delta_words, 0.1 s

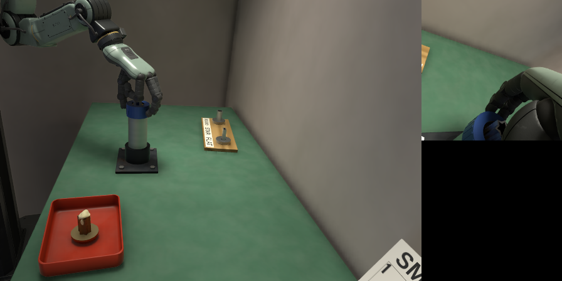R -170 294 840, 0 100 -1, 92 0 -40, 68, tips 19 12 149, 31 99 150, 8 100 150, -14 49 80. Camera 1245, 4 41 91, 99 -10 0

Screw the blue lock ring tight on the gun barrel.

R right 0 ccw 14 open 1t500500500i500500500r500500500
